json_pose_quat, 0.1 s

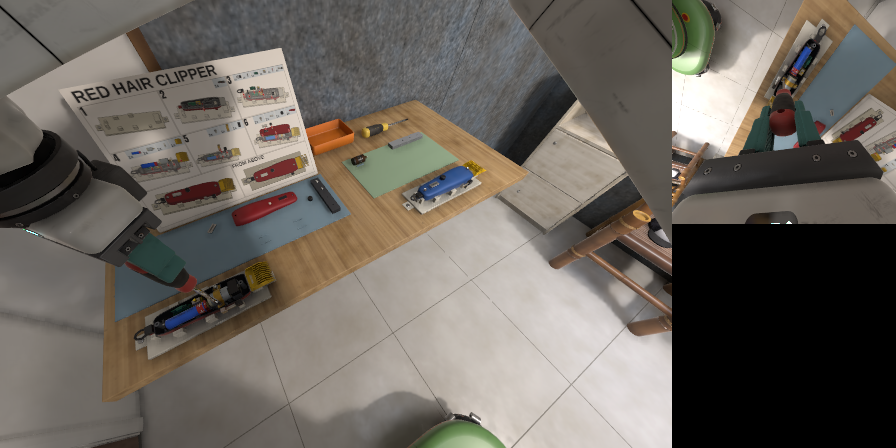R 710 293 1060, 2 -2 -100, 73 69 0, 31. Base. Head -28 54. Camera 507 161 1303, 51 -27 -81, -47 -88 0
{"arm": {"position": [0.710, 0.293, 1.060], "rotation": [0.014, 0.395, 0.919, -0.005], "gripper": 0.031}, "base": [0.000, 0.000, 0.000], "head": [-0.488, 0.950]}

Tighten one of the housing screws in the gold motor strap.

{"arm": {"position": [0.710, 0.292, 1.064], "rotation": [0.014, 0.241, 0.970, -0.003], "gripper": 0.021}}
